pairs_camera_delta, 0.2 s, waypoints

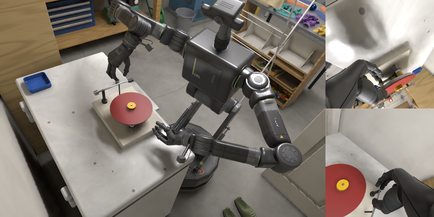R -185 -143 997, -10 65 75, -80 40 -45, 30, tips 15 24 124, 24 69 125, 6 69 125, -10 40 66, -22 39 59. L -23 79 991, -74 -64 22, 24 -55 -80, 30, tips 15 -24 124, 24 -69 126, 6 -70 125, -10 -40 66, -21 -39 59. Base. Camera 1756, 10 -65 -75

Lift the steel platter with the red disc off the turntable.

R: position x=+0 y=+0 z=+0 thumb thumb_x=+0 thumb_y=+0 thumb_z=+0 index index_x=+0 index_y=+0 index_z=-1 middle middle_x=+0 middle_y=+0 middle_z=+0 ring ring_x=-1 ring_y=+0 ring_z=+0 little little_x=+0 little_y=+0 little_z=+0 | L: position x=-11 y=-6 z=+4 grip=+1 thumb thumb_x=+1 thumb_y=-1 thumb_z=+0 index index_x=+0 index_y=+0 index_z=-1 middle middle_x=+0 middle_y=+0 middle_z=+0 ring ring_x=+0 ring_y=+0 ring_z=+1 little little_x=+1 little_y=+0 little_z=+0
